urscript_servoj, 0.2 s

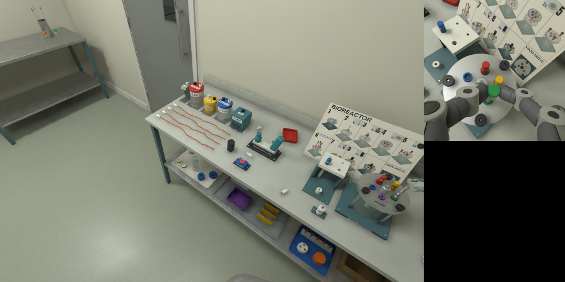R joints 65 33 20 98 32 48 -29, 596 -384 274, 64 19 -75, 37 -92 9, 10, tips 0 -19 174, 30 100 174, 0 15 176, -30 94 176. Torso joints 788. Base. Camera 17 179 879, 67 20 -72, 28 -96 0
servoj([1.1417, 0.5800, 0.3411, 1.7103, 0.5545, 0.8341, -0.4980])
rq_move(238)
set_thumb([0.000, -0.019, 0.174])
set_index([0.030, 0.100, 0.174])
set_middle([0.000, 0.015, 0.176])
set_ring([-0.030, 0.094, 0.176])
set_torso([0.788])
set_base([0.000, 0.000, 0.0000])

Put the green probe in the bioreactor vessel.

servoj([1.1507, 0.6283, 0.3530, 1.7250, 0.5937, 0.7788, -0.5391])
rq_move(255)
set_thumb([0.000, 0.014, 0.156])
set_index([0.030, 0.097, 0.175])
set_middle([0.000, -0.034, 0.143])
set_ring([-0.030, 0.094, 0.177])
